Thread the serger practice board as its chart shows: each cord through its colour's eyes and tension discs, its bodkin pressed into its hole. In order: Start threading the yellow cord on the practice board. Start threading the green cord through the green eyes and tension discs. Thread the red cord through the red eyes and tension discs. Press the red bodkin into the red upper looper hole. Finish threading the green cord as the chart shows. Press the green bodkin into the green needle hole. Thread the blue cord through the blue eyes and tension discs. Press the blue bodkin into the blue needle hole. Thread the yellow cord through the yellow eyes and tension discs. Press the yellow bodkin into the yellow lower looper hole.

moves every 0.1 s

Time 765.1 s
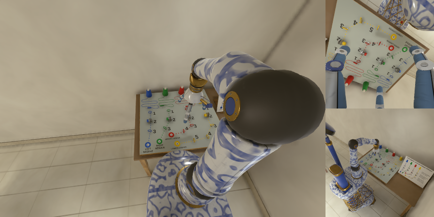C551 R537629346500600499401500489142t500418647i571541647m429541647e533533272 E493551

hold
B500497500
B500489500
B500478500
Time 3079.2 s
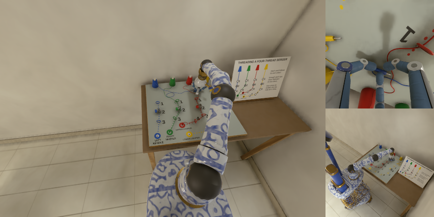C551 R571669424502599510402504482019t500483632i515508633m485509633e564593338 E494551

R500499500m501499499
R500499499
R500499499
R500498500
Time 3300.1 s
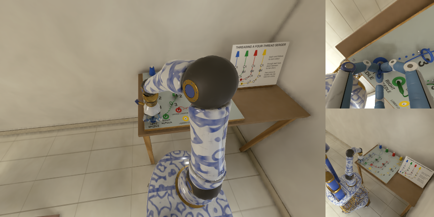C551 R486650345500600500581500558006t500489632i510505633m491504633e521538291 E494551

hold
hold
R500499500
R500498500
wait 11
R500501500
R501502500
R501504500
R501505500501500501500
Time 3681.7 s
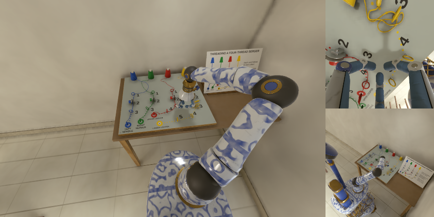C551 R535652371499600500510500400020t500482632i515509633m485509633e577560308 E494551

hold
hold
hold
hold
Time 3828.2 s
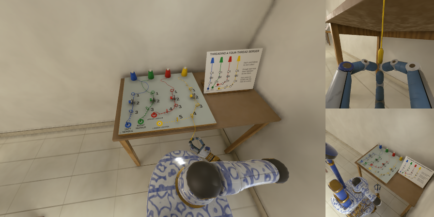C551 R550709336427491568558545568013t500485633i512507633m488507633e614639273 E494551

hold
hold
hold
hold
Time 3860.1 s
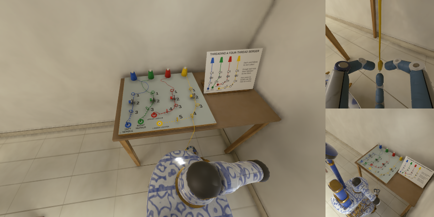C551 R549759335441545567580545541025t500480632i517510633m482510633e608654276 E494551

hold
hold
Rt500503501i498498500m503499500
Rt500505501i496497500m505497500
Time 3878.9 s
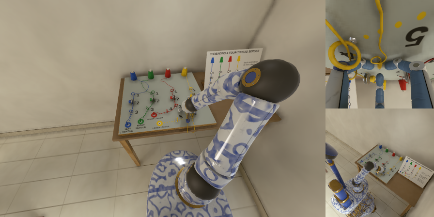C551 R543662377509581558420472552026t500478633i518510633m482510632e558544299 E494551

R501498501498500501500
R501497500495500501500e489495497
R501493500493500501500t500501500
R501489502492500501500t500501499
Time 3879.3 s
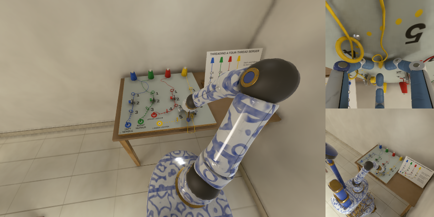C551 R543661377509585552420475554027t500478634i518510633m482510632e553542298 E494551

R499489503492500501500
R499490503492500502500t500501499
R501490501489500502500
R500488501485500502500
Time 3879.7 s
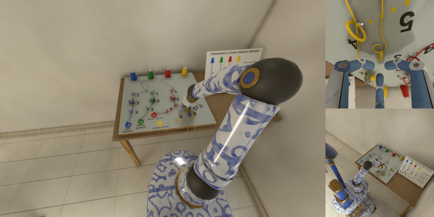C551 R543656377507591541421480558026t500479633i518510633m482510632e555542296 E494551

R499488501483500503500
R499489501484499503500
R499492500488499502500
hold
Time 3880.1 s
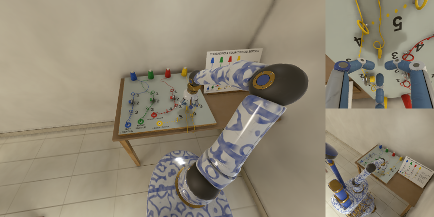C551 R543651377503598520421490560026t500479633i518510633m482510632e564547300 E494551

hold
R501500501499500500500i499500500
R501501504496501501500t500505500i496498500m504498500
R501503506492501501500
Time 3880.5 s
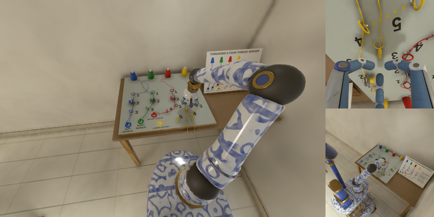C551 R543651378503599516421492561024t500480632i517510633m483510633e565549302 E494551

R501507509489501502500i496497500m504498500
R501511510488501502500t500500499i498499499m501499499
R501513510488501501500t500501499i498498498m502499498
R501512508489500501500t500499500i499500500m500499500
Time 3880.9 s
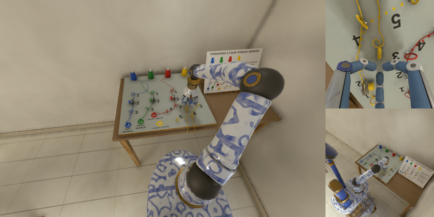C551 R543656381500600498422501563016t500483632i513508632m486508632e568558313 E494551

R501507505494500501500t500501500i498499499m502499499
hold
hold
Rt500501500i501500501m500500501
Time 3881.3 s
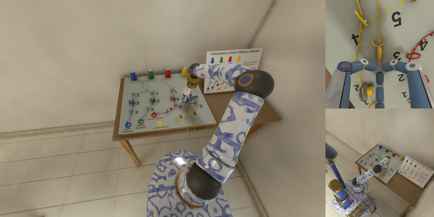C551 R543657382499600493422504563013t500484632i512507631m488507631e568562317 E494551

R500500500i499500500m500500501
Ri499499500m501500500
Rt500499501i501500501m499500501
R500504501500501500500t500501500i499499500m501499500
R500508501t500501501i501501501m500500501
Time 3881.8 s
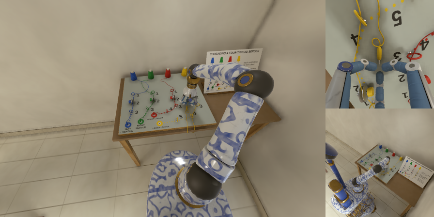C551 R544659382499600493423504563013t500485632i512506632m488507632e568562317 E494551

R501510501500501500500t500501500
R501510501
R500509501
R500508500
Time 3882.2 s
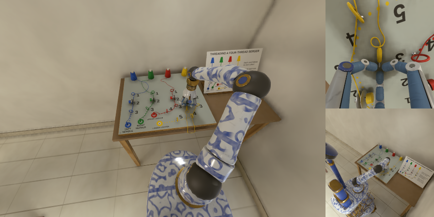C551 R544663383499600493423504564013t500485632i512507632m488507633e568564319 E494551

R500506500
R500504500
R500502500
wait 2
R500500499m499500501
R501499499
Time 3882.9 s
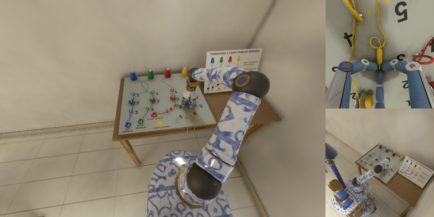C551 R544664383499600493423504564013t500485632i512507632m488507632e569565319 E494551

R501500500500501500500
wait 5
R500499500m499501501
hold
R500500500
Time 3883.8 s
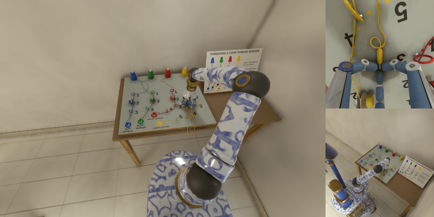C551 R544664383499600493424504564013t500485632i512507632m487507633e569564319 E494551

hold
Rm500500499
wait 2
Rt500505500i496498500m504498500
hold
Ri496497500
Rt500505500i496497500m504497500
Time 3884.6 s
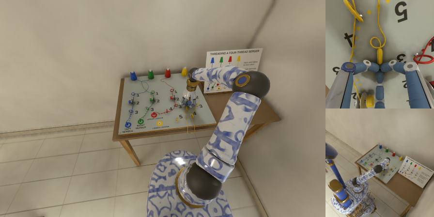C551 R544664383499600493424504564005t500490632i509505633m491506632e569564319 E494551

Ri496497500m504497500
Rt500505500i496498500m504497500
Rt500501499i499499499m501500499
Rt500503497i496498496m503498497
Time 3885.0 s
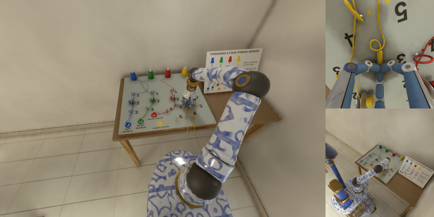C551 R544664383499600493424504564000t500492634i507504634m493504633e569564319 E494551

hold
Rt500504498i495497497m504498498
hold
hold
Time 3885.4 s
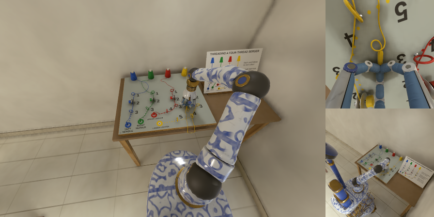C551 R544664383499600493424504564000t500493633i507505633m494504633e569564319 E494551

hold
R500497500
R500495500
R500494500
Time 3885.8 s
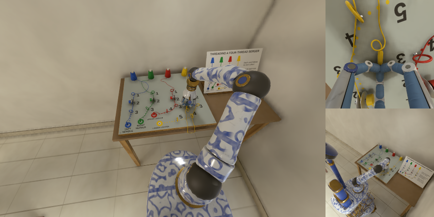C551 R544663383499600493424504564000t500493633i507505634m494504633e568564319 E494551

R500495500
R500495500
R500494500
hold
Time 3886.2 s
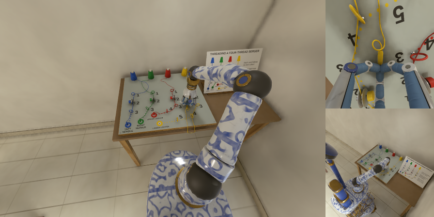C551 R544661383499600493424504564000t500493633i507505634m494504633e568563318 E494551

hold
hold
hold
hold
hold
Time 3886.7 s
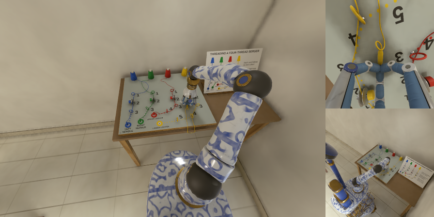C551 R544661383499600493424504564000t500493633i507505634m494504633e568563318 E494551

R500497499501500500500
R500493499502501499500
R500490498503502499500
R501489498504502499500
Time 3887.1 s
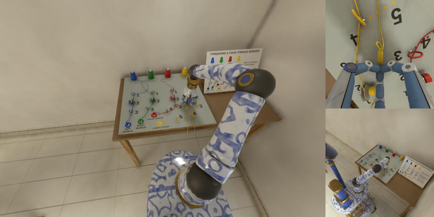C551 R544658382500600497425502566000t500493633i507505634m494504633e568560316 E494551

R501487497504503499500
R501485497505504499500
R501483496506504499500i496496496m503498497
R502482496505505499500
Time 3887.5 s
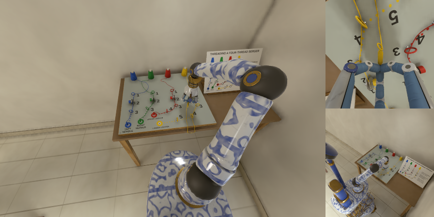C551 R545651381502600505429498570000t500493633i507505633m494504633e565554309 E494551

R502482496504507499500
R502483496503509499500
R503483495502511498500
R504483495502511498500
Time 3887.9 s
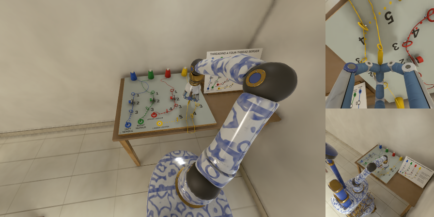C551 R546643379506599509440496580000t500493633i507505633m494504632e562548303 E494551

R503483495503510498500
R503483494503511498500
R503483494502511499500
R503484494502510499500
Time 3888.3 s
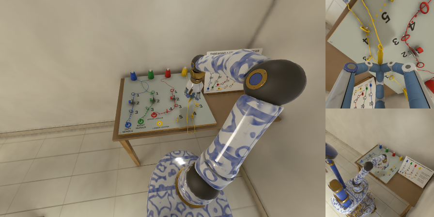C551 R547636377510599512453493588000t500493633i507505633m494504632e557543296 E494551

R504484494503510498500
R504484493503511498500
R504484493503511498500
R504484493502511498500
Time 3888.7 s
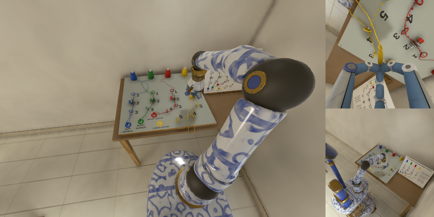C551 R549629374515598515468490594000t500493633i507505633m494504632e551539290 E494551

R503484492502511498500
R503485492502511498500
R503485491501512498500
R502485490501512498500
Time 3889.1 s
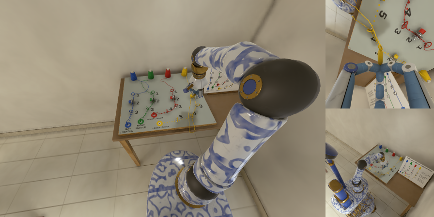C551 R551622370520597515485488598000t500493633i507505633m494504632e546536285 E494551

R502485490501512498500
R502486490500512498500
R502486491500512498500
R502486490501512498500
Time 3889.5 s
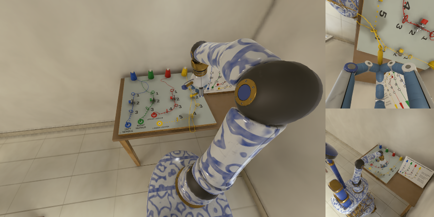C551 R552616366526596512503487599000t500493633i507505633m494504632e541534280 E494551

R502486489501512498500
R502486489500512498500
R502487490500512498500
R501488490501511498500
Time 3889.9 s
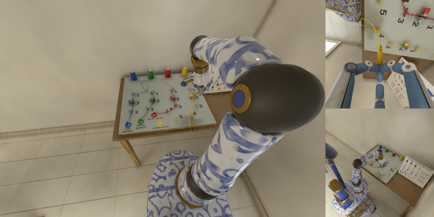C551 R553610361531595508521485597000t500493633i507505633m494504632e538533277 E494551

R501489491501509499500
R501491493500508499500
R501493494500507499500
R500495495500505499500
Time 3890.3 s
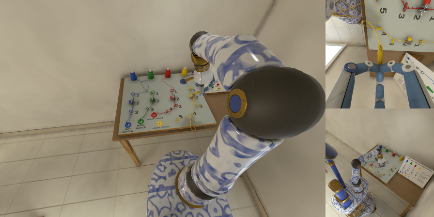C551 R553606358533594506531483594000t500493633i507505633m494504632e535533274 E494551

R500497497
hold
hold
hold
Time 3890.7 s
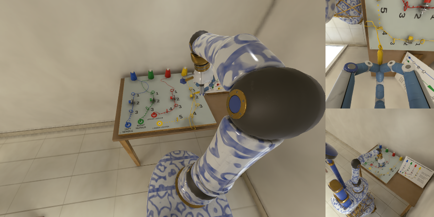C551 R553606357533594505532484593000t500493633i507505633m494504632e535533274 E494551

hold
hold
hold
hold
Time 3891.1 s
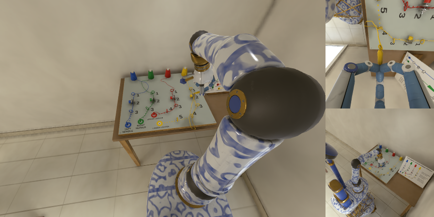C551 R553606357533594505532484593000t500493633i507505633m494504632e535533274 E494551

hold
hold
hold
hold
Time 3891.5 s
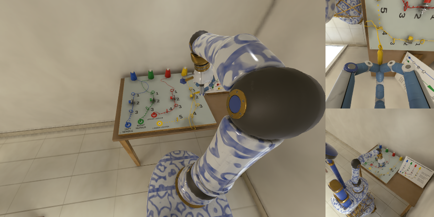C551 R553606357533594505532484593000t500493633i507505633m494504632e535533274 E494551

Ri497495497
hold
hold
hold
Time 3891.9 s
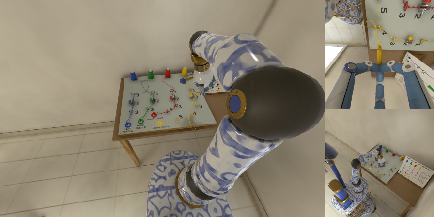C551 R553606357533594505532484593000t500493633i507504633m494504632e535533274 E494551

hold
R499498499501501495500
R498496498502501490500
R496495498502500489500
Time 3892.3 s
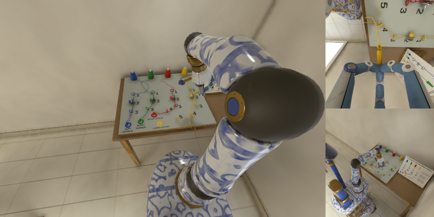C551 R553604357542591506531479593000t500493633i507504633m494504632e534533274 E494551

R497495498502500488500
R497495498502501488500
R496496498502501488500
R497496498502501488500
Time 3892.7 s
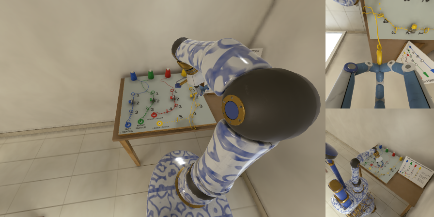C551 R552602356558581509527471592000t500493633i507504634m494504632e533533273 E494551

R497496498502501488500
R497496498501500488500
R496497499501500488500
R496497499502501488500
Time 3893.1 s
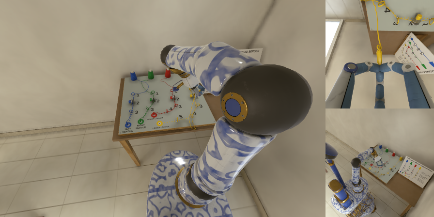C551 R551600356571569510522464591000t500493633i507504634m494504632e533533276 E494551

R496497499502501487500e507503515
R496497499501501487500
R496497499501501488500
R495497500502501488500
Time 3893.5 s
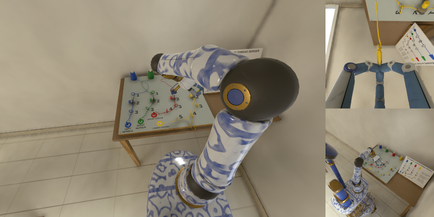C551 R549598355583554511516458590000t500493633i507504634m494504632e536535283 E494551

R496497499502501488500
R496498500502501488500
R496498499501501489500
R498499500501500493500
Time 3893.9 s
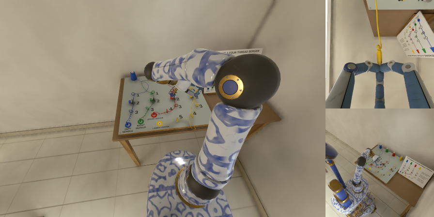C551 R547597355591540511509454588000t500493633i507504634m494504632e536537290 E494551

hold
hold
hold
hold
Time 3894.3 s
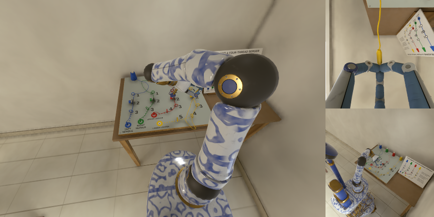C551 R547597355591539512508454588000t500493633i507504634m494504632e536537291 E494551

hold
hold
hold
hold
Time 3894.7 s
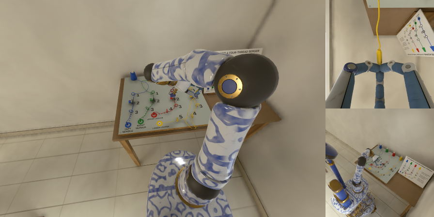C551 R547597355591539512508454588000t500493633i507504634m494504632e536537291 E494551

hold
hold
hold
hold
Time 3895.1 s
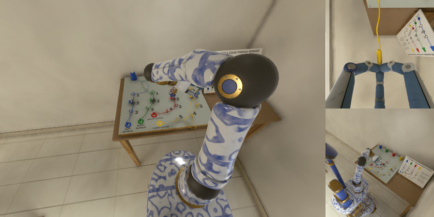C551 R547597355591539512508454588000t500493633i507504634m494504632e536537291 E494551

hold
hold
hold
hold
